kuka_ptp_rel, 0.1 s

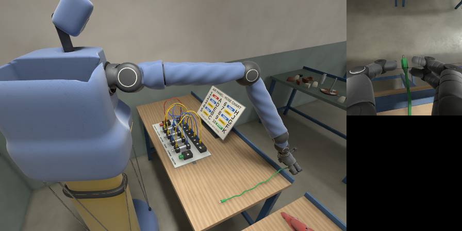R joints -27 95 -76 66 13 -5 -97, 27 -1223 872, 5 -53 -85, -97 -22 8, 30, tips 0 -27 158, 15 26 161, -15 26 160. Torso joints 926. Base. Camera -715 -431 1847, 82 -1 -57, -3 -100 -2

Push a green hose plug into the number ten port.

PTP_REL {A1 0.05, A2 -0.21, A3 0.09, A4 -0.05, A5 -0.09, A6 -0.14, A7 -0.15}
GRIP(30.6)
